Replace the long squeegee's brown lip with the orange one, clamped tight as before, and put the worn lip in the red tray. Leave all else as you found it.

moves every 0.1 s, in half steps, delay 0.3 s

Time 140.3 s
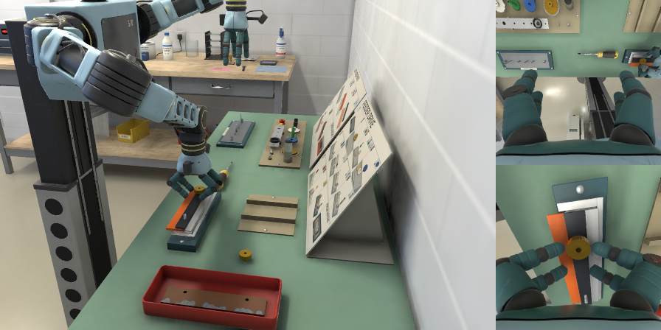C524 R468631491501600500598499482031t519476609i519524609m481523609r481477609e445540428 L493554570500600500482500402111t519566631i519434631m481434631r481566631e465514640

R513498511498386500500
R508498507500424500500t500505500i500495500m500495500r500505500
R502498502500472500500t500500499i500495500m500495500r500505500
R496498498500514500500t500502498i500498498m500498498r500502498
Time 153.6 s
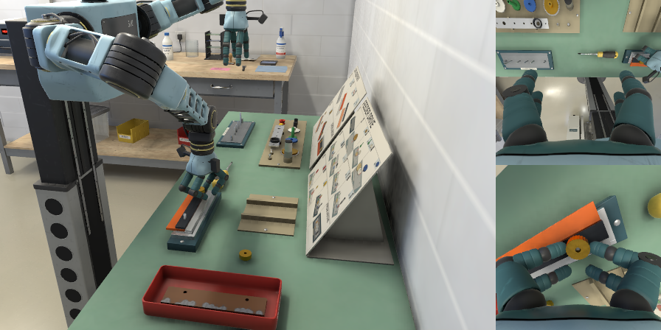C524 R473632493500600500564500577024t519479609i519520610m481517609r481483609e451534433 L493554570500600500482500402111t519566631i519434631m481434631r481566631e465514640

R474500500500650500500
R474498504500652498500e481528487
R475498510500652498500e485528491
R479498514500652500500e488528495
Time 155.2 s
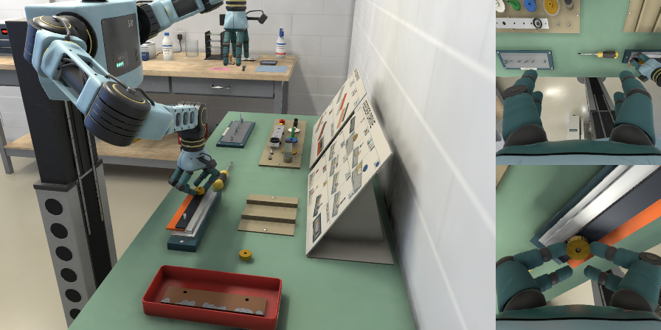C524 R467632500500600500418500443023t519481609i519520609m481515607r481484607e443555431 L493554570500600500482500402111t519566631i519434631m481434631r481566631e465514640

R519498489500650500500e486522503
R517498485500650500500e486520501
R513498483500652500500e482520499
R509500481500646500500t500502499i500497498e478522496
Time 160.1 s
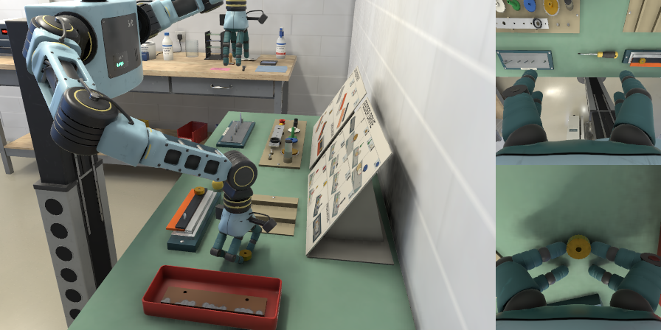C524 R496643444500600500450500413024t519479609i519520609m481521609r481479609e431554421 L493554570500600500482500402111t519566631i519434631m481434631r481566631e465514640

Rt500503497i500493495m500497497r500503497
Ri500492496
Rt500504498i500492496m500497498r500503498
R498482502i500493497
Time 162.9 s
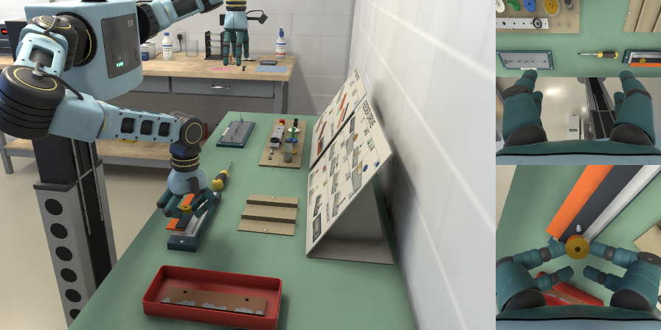C524 R468626458500600500587500549022t519480609i519518610m481514607r481486606e414543411 L493554570500600500482500402111t519566631i519434631m481434631r481566631e465514640

R495502510
R491504519e512500503
R488506521
R491506517
R493508510
R496508506
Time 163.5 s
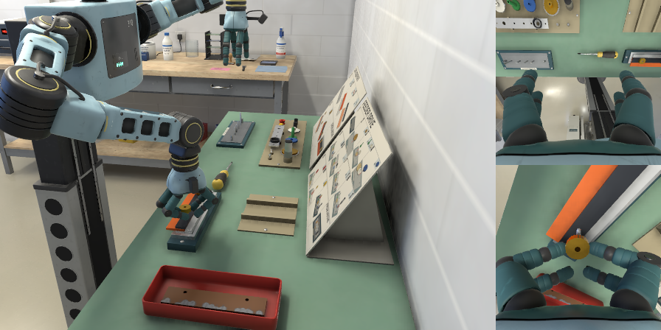C524 R467627460500600500587500549022t519480609i519518610m481514607r481486606e415543411 L493554570500600500482500402111t519566631i519434631m481434631r481566631e465514640

R498508502
R498508500
R498506500
hold
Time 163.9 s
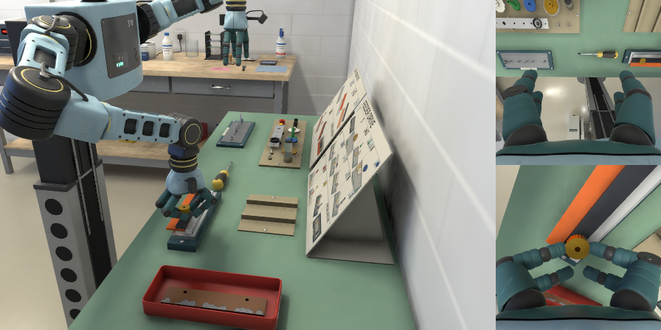C524 R466628461500600500587500549022t519480609i519518610m481514607r481486606e416544412 L493554570500600500482500402111t519566631i519434631m481434631r481566631e465514640

hold
hold
R498504502
R498510502500502500500
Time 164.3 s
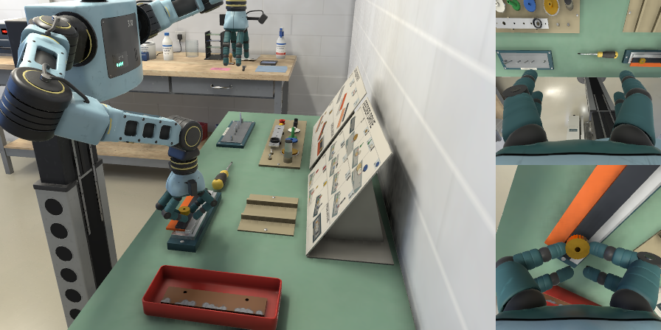C524 R466630461500600500587500549022t519480609i519518610m481514607r481486606e416544412 L493554570500600500482500402111t519566631i519434631m481434631r481566631e465514640

R496510500500512500500
R492504499500530500500t500503499i500493495
R486500497500570500500
R478500498500610500500
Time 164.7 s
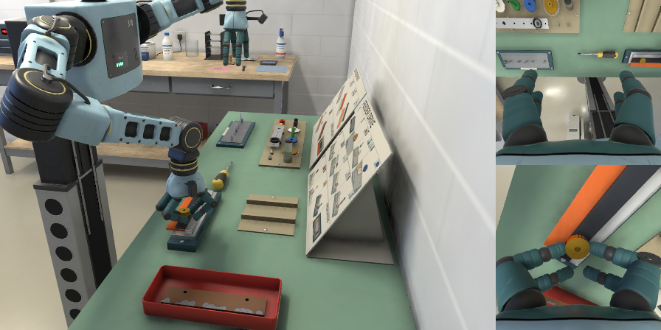C524 R466631461500600500588500548022t519480609i519518610m481514607r481486606e416545412 L493554570500600500482500402111t519566631i519434631m481434631r481566631e465514640

R474500500500636500500
R473500506500648500500
R475498512500650500500
R477498516500652500500e494504500
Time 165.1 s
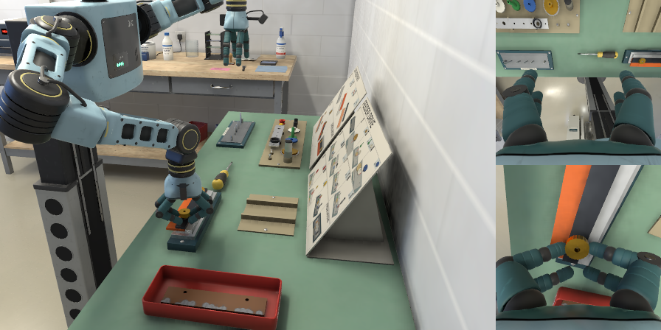C524 R464631461500600500600500506022t519480609i519518609m481514607r481486606e415545411 L493554570499600500482500402111t519566631i519434631m481434631r481566631e465514640

R482500521500650500500
R486500523500650500500
R492498525500650500500
R498498526500652500500
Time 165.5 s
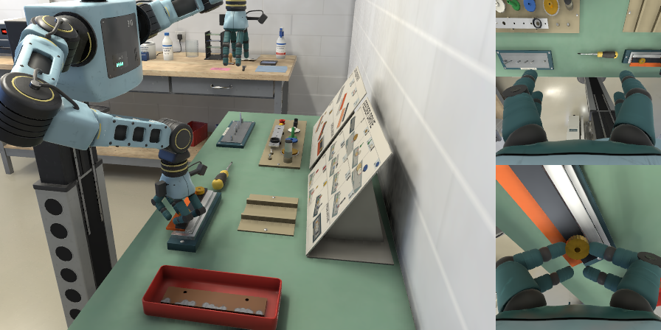C524 R460631462500600500567500426022t519480609i519518609m481514607r481486606e412546411 L493553570500600500482500402111t519566631i519434631m481434631r481566631e465514640

R504500526500652500500
R508500525500652500500
R512500521500652500500e519518511
R517498517500652500500
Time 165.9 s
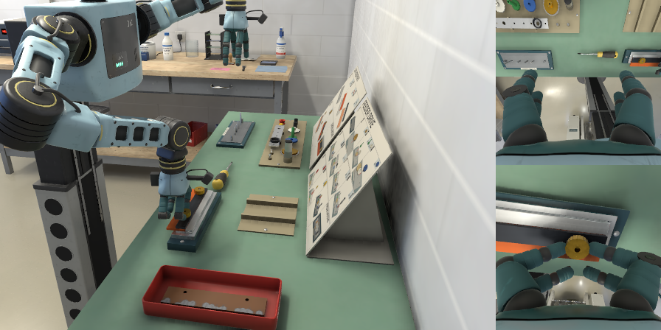C524 R459631466500600501484501401022t519480609i519518609m481514607r481486606e412548412 L493553570500600500482500402111t519566631i519434631m481434631r481566631e465514640

R519500511500652502500
R521500508500652502500
R522500502500650500500
R522500496500650500500
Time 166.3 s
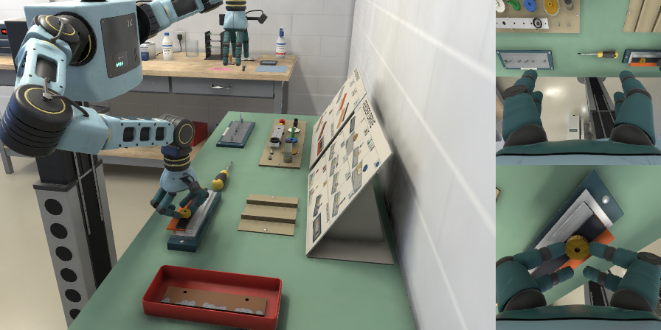C524 R462631470500600500413500451022t519480609i519518609m481514607r481486606e415552413 L493554570500600500482500402111t519566631i519434631m481434631r481566631e465514640

R521500490500650500500
R517500485500652500500e502508504
R513500481500652500500
R510500479500652500500
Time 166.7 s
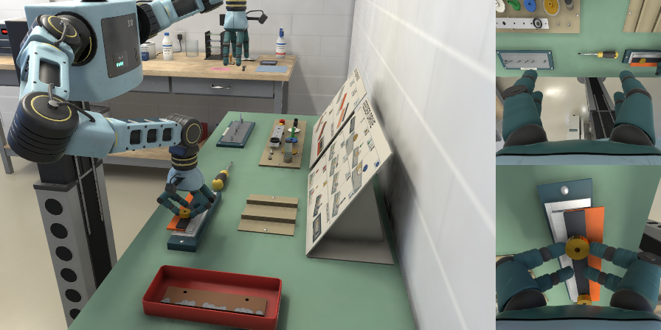C524 R466631470500600500407500537022t519480609i519518609m481514607r481486606e416555415 L493554570500600500482500402111t519566631i519434631m481434631r481566631e465514640

R504500476500652500500
R500500476500644500500i500495498
R495500482500614500500t500501499i500498499
R495500488500576500500t500499500i500501500m500501500r500499500
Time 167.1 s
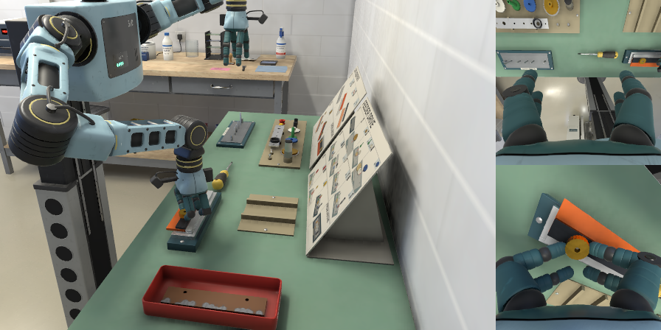C524 R469631467500600500472500596022t519480609i519518609m481514607r481486606e415557415 L493554570500600500482500402111t519566631i519434631m481434631r481566631e465514640

R496500494500538500500t500496500i500503500m500503500r500497500
Rt500496500i500504499m500505500r500495500
Rm500504500r500496500
Rt500499500i500502500
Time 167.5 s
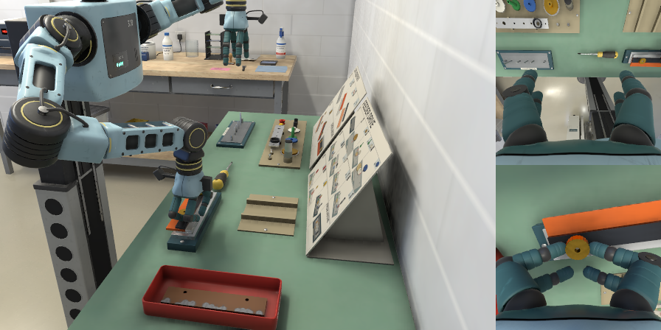C524 R468631464500600500534500594024t519479609i519519609m481514607r481486606e413558415 L493554570500600500482500402111t519566631i519434631m481434631r481566631e465514640

R498498502t500501500m500504501r500496501
Rt500501500m500504502r500496502
R498498502500494498500m500504502r500496502
R498496504500482498500
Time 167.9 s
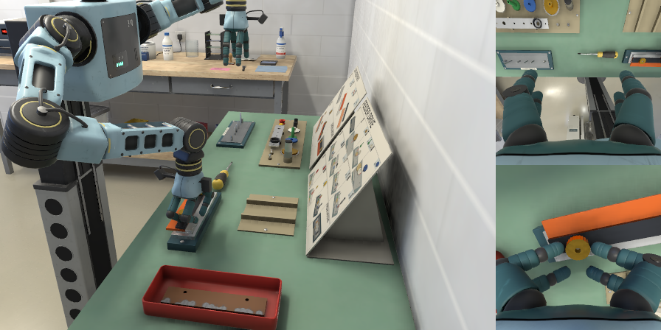C524 R468632463500600500537500593031t519476609i519523609m481518607r481481606e412558415 L493554570500600500482500402111t519566631i519434631m481434631r481566631e465514640

R499496508500452500500m500502501r500498501
R499496516500410500500e518494501
R499498520500374500500
R496498524500356500500
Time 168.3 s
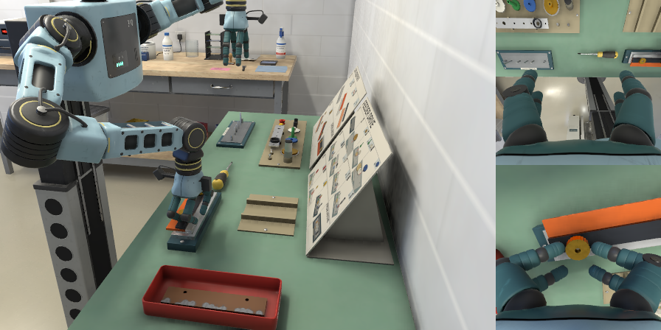C524 R468631464500600500531500595030t519476609i519523609m481522609r481478608e412557415 L493554570500600500482500402111t519566631i519434631m481434631r481566631e465514640

R490498523500350500500
R484498521500350500500
R479498516500350498500
R477500512500350498500
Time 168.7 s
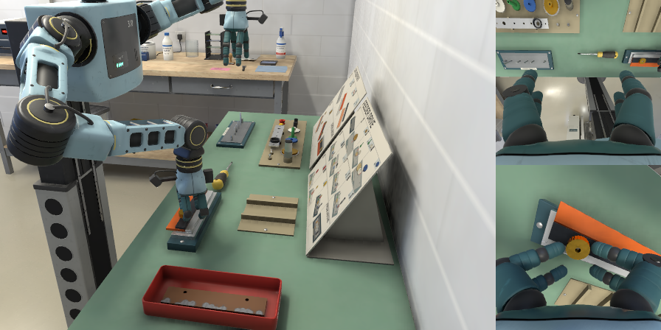C524 R468631467500600500461500592030t519476609i519523609m481523609r481477609e415557415 L493554570500600500482500402111t519566631i519434631m481434631r481566631e465514640

R475500506500350500500
R474500502498350500500e499480492
R474498496500350500500
R477498492500350500500
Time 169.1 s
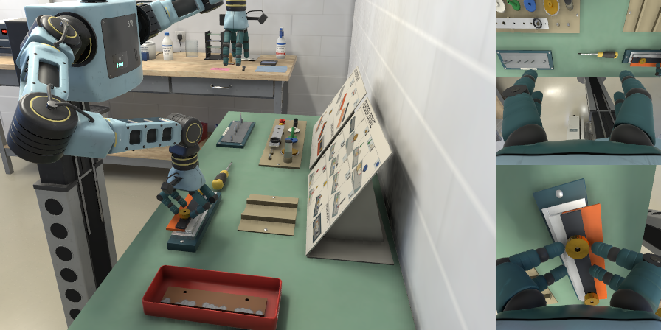C524 R465631470500600500404500527030t519476609i519523609m481523609r481477609e416555415 L493554570500600500482500402111t519566631i519434631m481434631r481566631e465514640

R479500486500350500500
R481500485500348500500
R486500479500348500500
R490498477500350500500
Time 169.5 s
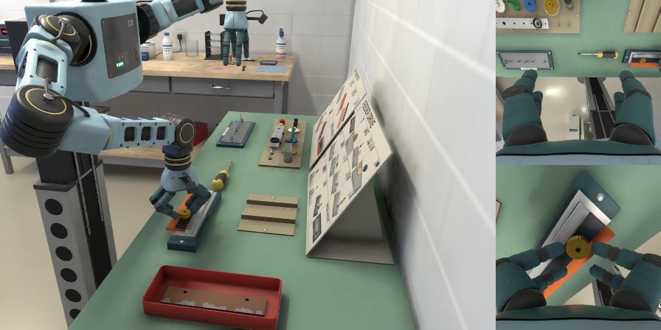C524 R461631469500600500418500442030t519476609i519523609m481523609r481477609e415552413 L493554570500600500482500402111t519566631i519434631m481434631r481566631e465514640

R496500478500350500500
R502498478500350500500e498480494
R508500479498350500500
R514498479500350498500
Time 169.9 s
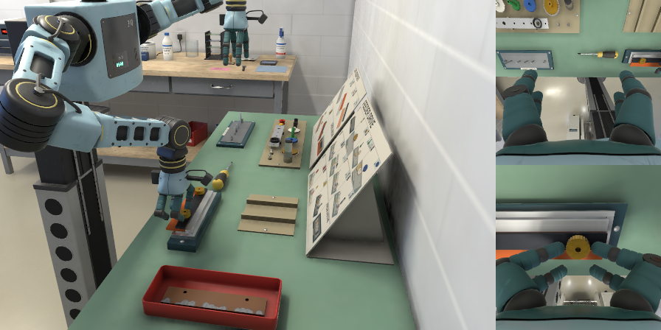C524 R459631466500600500494500400030t519476609i519523609m481523609r481477609e412549412 L493554570500600500482500402111t519566631i519434631m481434631r481566631e465514640

R515498483500348500500
R519498487500348500500
R521500493500348500500
R522500500500350500500
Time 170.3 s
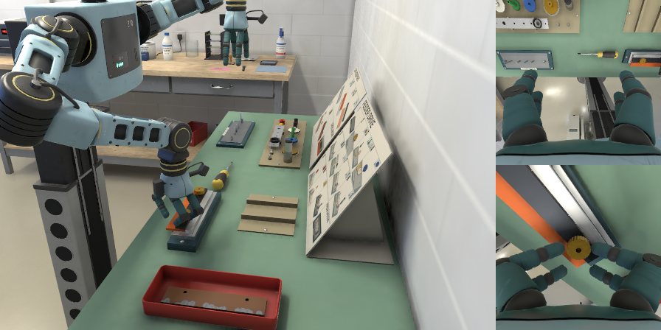C524 R461631462500600500574500433030t519476609i519523609m481523609r481477609e412546411 L493554570500600500482500402111t519566631i519434631m481434631r481566631e465514640

R520500503500370500500t500505500i500495500m500495500r500505500e524492504
R514498503500406498500
Rt500505500i500495500m500495500
R498498500498492500500t500500499i500501500m500495500r500505500
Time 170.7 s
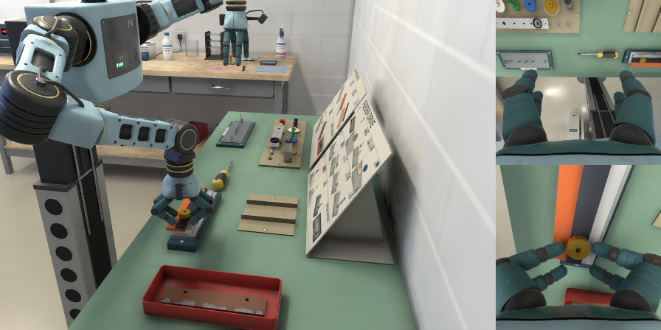C524 R464631461500600500599500516030t519476609i519523609m481523609r481477609e414546411 L493554570500600500482500402111t519566631i519434631m481434631r481566631e465514640

R490500499498540500500t500501499i500498499m500499500r500501500
R484500497500590500500t500503498i500495497m500498498r500502498
R478500498500626500500t500504498i500493497m500497498r500503498
R474498502500644500500i500494497m500497498
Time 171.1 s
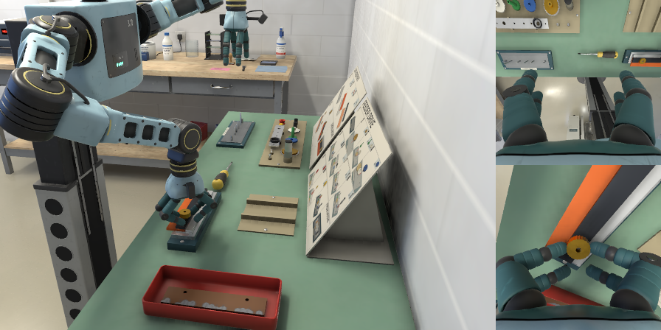C524 R466631461500600500591500542025t519480609i519521610m481517609r481482609e416544412 L493554570500600500482500402111t519566631i519434631m481434631r481566631e465514640

R473498508500650500500i500494497
R477498512500652500500t500504498
R481500517502652500500
R484500521500650498500
